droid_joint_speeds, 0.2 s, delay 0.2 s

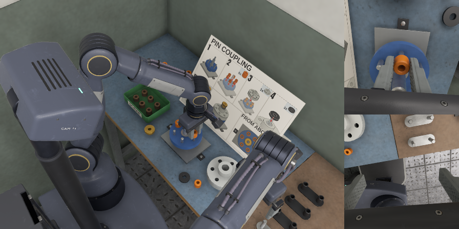R joints -10 -2 5 98 -19 89 17, 351 -230 276, 0 0 -100, 0 -100 0, 110. L joints -37 26 -17 105 -13 58 -56, 414 94 113, 0 0 -100, -100 -9 0, 23. Torso joints 487. Base. Camera -32 -420 1133, 34 49 -80, 82 -57 0

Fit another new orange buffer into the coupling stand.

[0.00, 0.00, 0.00, 0.00, 0.00, 0.00, 0.00, 0.00, 0.01, 0.02, 0.00, 0.01, 0.00, -0.03, 0.00, 0.91, 0.000, 0.000, 0.000, 0.00]
